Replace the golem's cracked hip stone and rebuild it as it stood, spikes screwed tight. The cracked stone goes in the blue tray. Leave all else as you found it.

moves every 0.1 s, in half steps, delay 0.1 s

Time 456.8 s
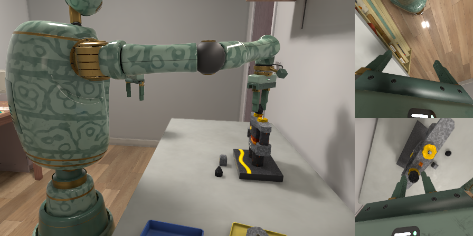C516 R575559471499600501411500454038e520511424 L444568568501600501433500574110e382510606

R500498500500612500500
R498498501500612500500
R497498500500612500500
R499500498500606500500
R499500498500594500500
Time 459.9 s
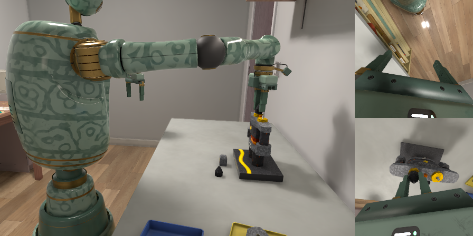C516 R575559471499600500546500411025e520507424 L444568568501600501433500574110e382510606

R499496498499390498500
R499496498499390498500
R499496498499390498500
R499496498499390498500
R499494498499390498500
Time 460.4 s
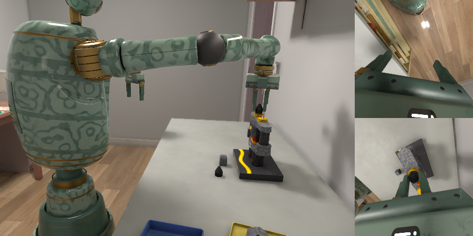C516 R575559471499600500600501490025e520504425 L444568568501600501433500574110e382510606

R499494498499396498500
R499494498499408498500
R497496500500432500500
R498500501500468500500
R500500500500492500500
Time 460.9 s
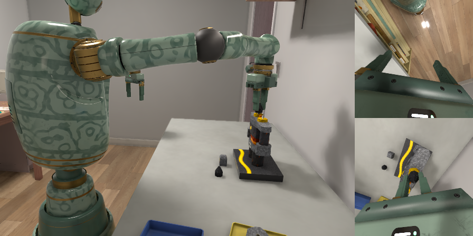C516 R575558471500600500583500556025e519503425 L444568568501600501433500574110e382510606

hold
hold
R499474498
R496452501
R479454505
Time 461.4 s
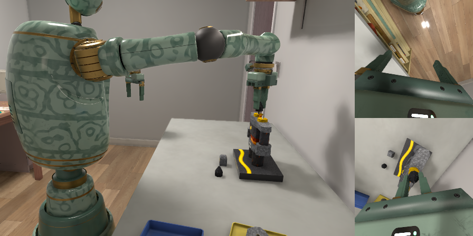C516 R575554471500600500583500556025e519500425 L444568568501600501433500574110e382510606

R458478514
R439514522e499514466
R424544529e501528464
R424566529
R427574526
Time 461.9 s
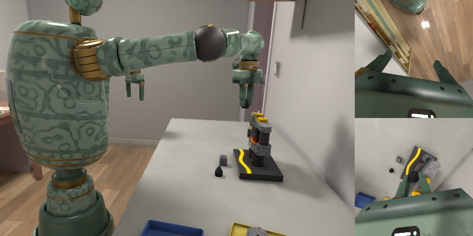C516 R559559477501600499583500556025e519503418 L444568568501600501433500574110e382510606

R435584523
R444588522
R451594519
R457596517
R467600512
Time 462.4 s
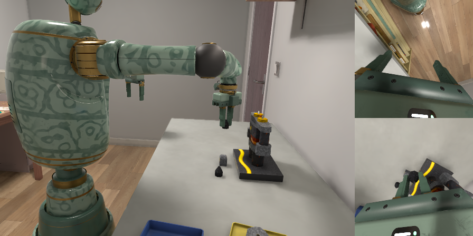C516 R545583483500600499583500556025e519515417 L444568568501600501433500574110e382510606

R474602509
R482600506
R490592503
R496564501502500499500
R498534501
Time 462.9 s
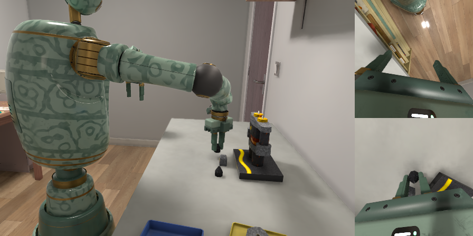C516 R541607484500600499583500556025e519528420 L444568568501600501433500574110e382510606

R500516500
R500514500
R500508500
hold
hold
R500502500500500500515
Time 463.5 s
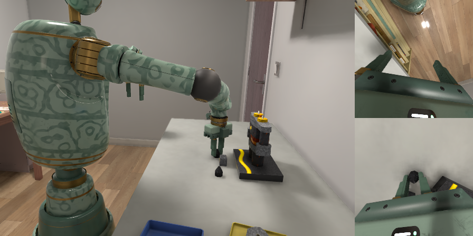C516 R541610484500600500583500556025e518529421 L444568568501600501433500574110e382510606

hold
hold
hold
R499482498
R499452498
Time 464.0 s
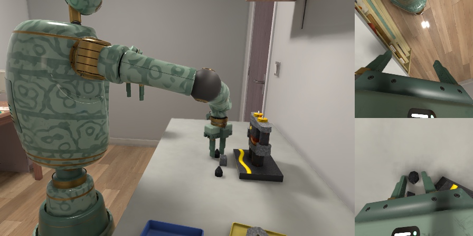C516 R541610484500600499583500556040e518529421 L444568568501600501433500574110e382510606

R500422497
R504406495500502500500
R508400491500506500500
R514400485500510500500
R522402479500514500500
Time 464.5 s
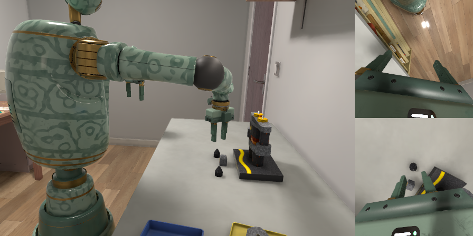C516 R542591484501600500584499554040e519520417 L444568568501600501433500574110e382510606

R529408471498518501500
R538414464498524501503
R546420458500528500500
R551430452500532500500
R554442448500534500500
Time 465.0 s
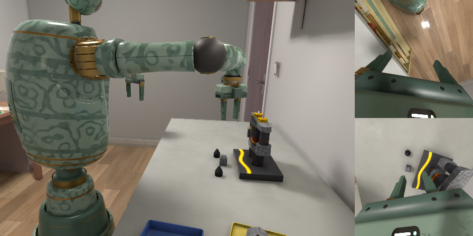C516 R552565474501600500594499535043e518507410 L444568568501600501433500574110e382510606

R555452447500536500500
R557462446500536500500
R555470447498534501504
R556476448498534501500
R548482457499530498500
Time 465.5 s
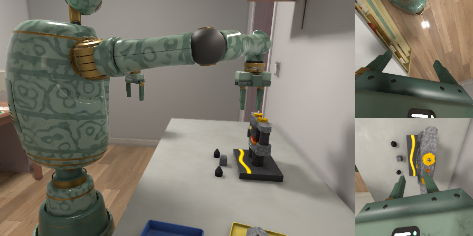C516 R567555460499600500600501504047e517503409 L444568568501600501433500574110e382510606

R533490468499522498500
R519496481499512498500
hold
hold
hold
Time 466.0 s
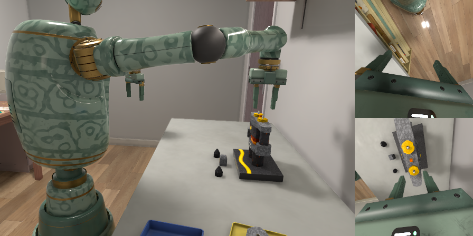C516 R573553455500600500599500490047e517502409 L444568568501600501433500574110e382510606

hold
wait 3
R500510500
R500522500
R500536500
R499544498
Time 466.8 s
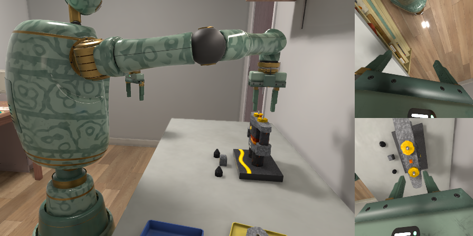C516 R573557455500600499599500490047e517505409 L444568568501600501433500574110e382510606

R499536498
R500522500502500499500
hold
hold
hold
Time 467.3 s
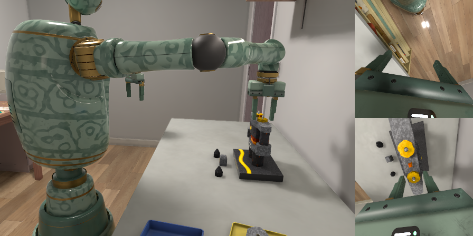C516 R573563455500600500599500490047e518507408 L444568568501600501433500574110e382510606

R499500498500500500482
hold
hold
R499500498500500500493
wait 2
R498488501
R498472501
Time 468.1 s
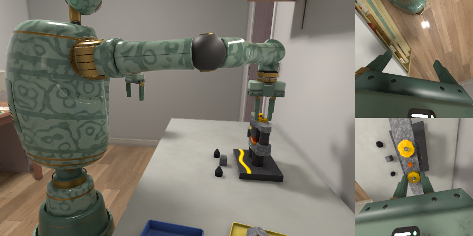C516 R573563454500600500599500490033e517507408 L444568568501600501433500574110e382510606

R500450500
R496438495
R484442482
R469460461
R455488439
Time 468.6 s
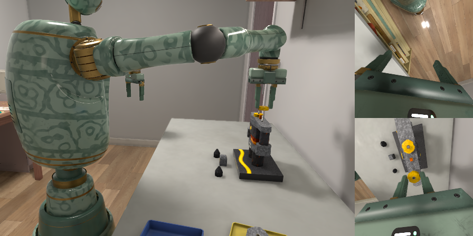C516 R571550452501600500599499490033e515501404 L444568569501600500433500574110e382510606

R446514428
R444540427
R447558435
R456574443
R463582453
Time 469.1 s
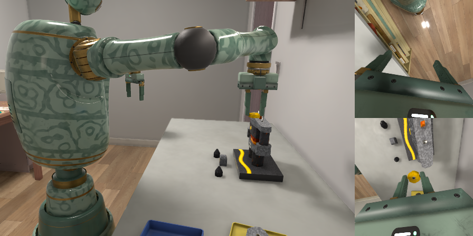C516 R558559435501600500599499490033e506508383 L444568568501600500433500574110e382510606

R470588463
R476594471
R481598477
R487598482
R490600490
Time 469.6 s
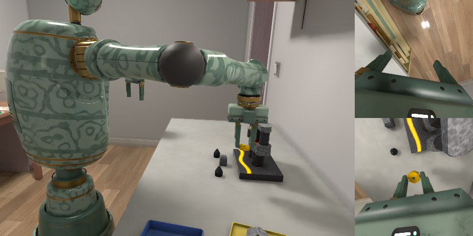C516 R551583427500600500599500490033e501515377 L444568568501600501433500574110e382510606

R494600495
R499598498
R500590500
R498562501
R499530498
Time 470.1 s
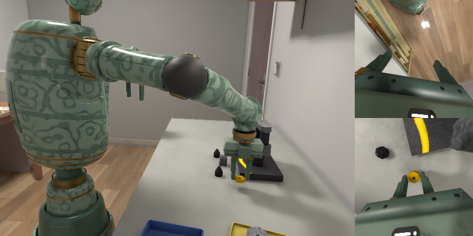C516 R550609425500600500599500490033e504521381 L444568568501600501433500574110e382510606

R500508500
hold
hold
hold
R499502498500500500514
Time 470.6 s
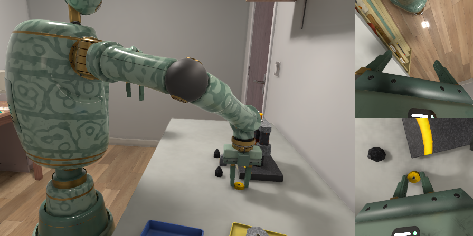C516 R550610426500600500599500490033e504522381 L444568568501600501433500574110e382510606

hold
hold
hold
R500492500
R500480500
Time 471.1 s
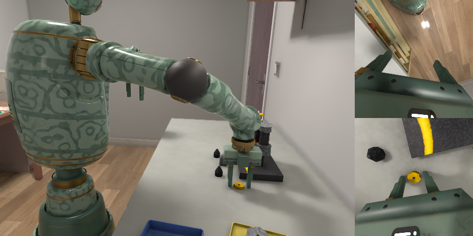C516 R550610425500600500599500490047e504522381 L444568568501600501433500574110e382510606

R500460500
R500436500
R500414500
R501398502
R502392506
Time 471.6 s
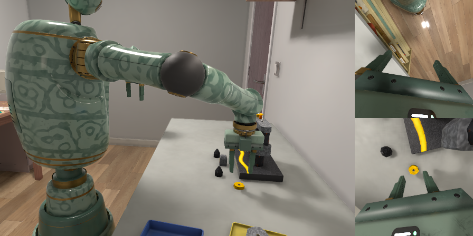C516 R551593426501600500599499490047e501517377 L444568568501600501433500574110e382510606

R505390514
R510392520
R516394528
R521398539e527466533
R526406553e536458548
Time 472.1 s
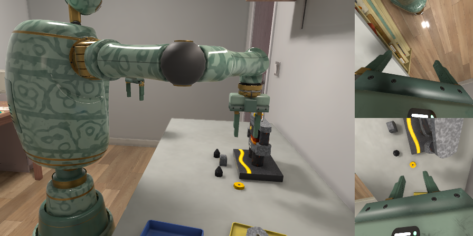C516 R553567431500600500599500490047e502513378 L444568568501600501433500574110e382510606

R533418565
R540436577
R544454587
R547474594
R549494596
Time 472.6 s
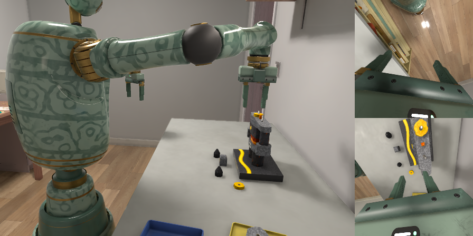C516 R565550452500600500599500490047e515502401 L444568568501600501433500574110e382510606

R550510598
R543518582
R531518559
R518514534
hold
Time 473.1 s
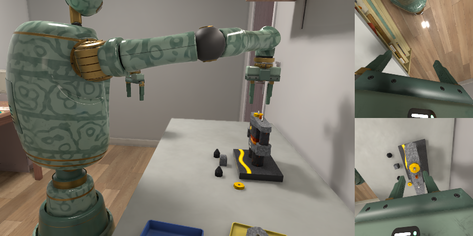C516 R575553471500600500599500490047e519502425 L444568568501600501433500574110e382510606

hold
R500500497500502500500
hold
R500500500
hold
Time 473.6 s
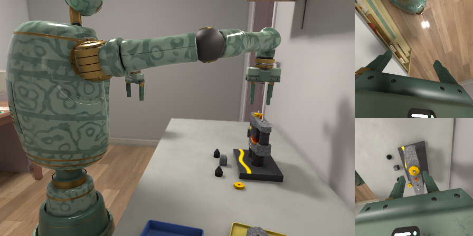C516 R575553471500600500599500489047e519502425 L444568568501600501433500574110e382510606

hold
R500510500
R500522500502500499500
R500536500
R499544498
R498536501
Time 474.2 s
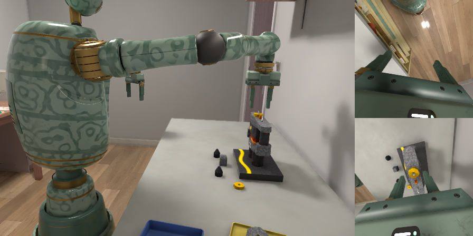C516 R575559471500600500599500489047e520506424 L444568568501600501433500574110e382510606

R500522500
R500508500
hold
hold
R499500498500500500482
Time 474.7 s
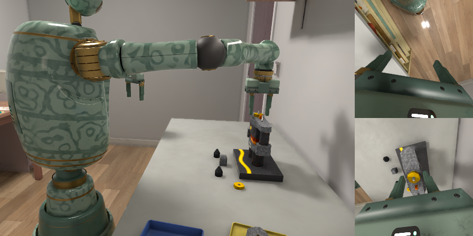C516 R575563471500600501599500489047e520508424 L444568568501600501433500574110e382510606

hold
hold
hold
hold
R500500500500500500493
R500500500500500500504
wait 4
R497486500
R497472500
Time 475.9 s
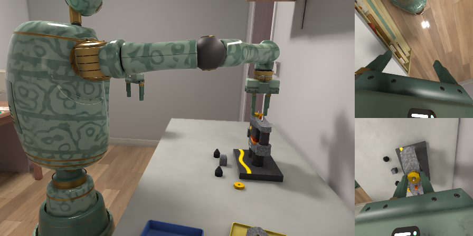C516 R575563471500600500599500489033e520507424 L444568568501600501433500574110e382510606

R500452500
R498440501
R488450514
R475476531
R461506549
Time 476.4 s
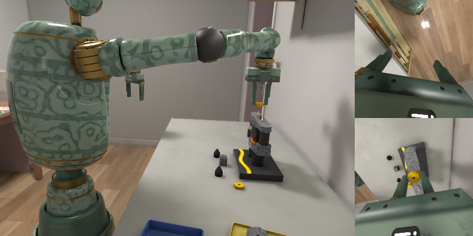C516 R574552473500600501599500489033e519502425 L444568568501600501433500574110e382510606

R451530561
R447546566
R449552565
R451558561
R454562559
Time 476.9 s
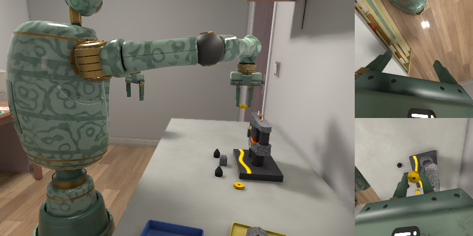C516 R562561490500600500599500489033e520508431 L444568568501600501433500574110e382510606

R458568554
R460574550
R469580538
R477586527
R488586514
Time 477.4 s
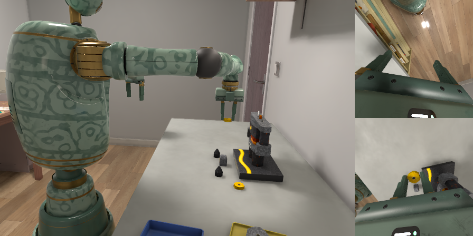C516 R552581502500600500599500489033e520519439 L444568568501600501433500574110e382510606

R496584505
R500582500
R500580500
R499570498
R500556500
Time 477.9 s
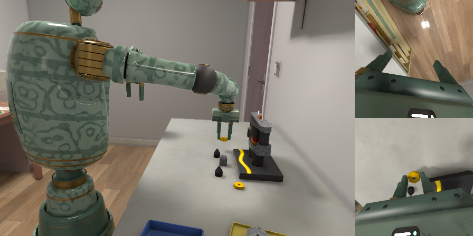C516 R551601503500600500599500489033e518529442 L444568568501600501433500574110e382510606

R500538500
R500522500
R499510498
hold
hold
